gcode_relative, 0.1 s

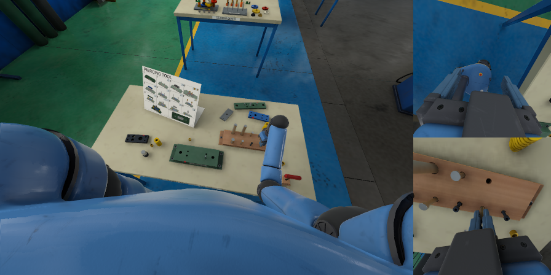R 512 -269 66, -1 0 -100, 39 -92 0, 8. L 30 531 78, 0 0 -100, 100 2 0, 94. Base. Camera 96 10 831, 46 8 -88, 16 -99 0

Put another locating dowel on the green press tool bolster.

T1 G91 G1 X-5.4 Y7.3 Z11.0 A0.0 B0.0 C-0.2 S0.4
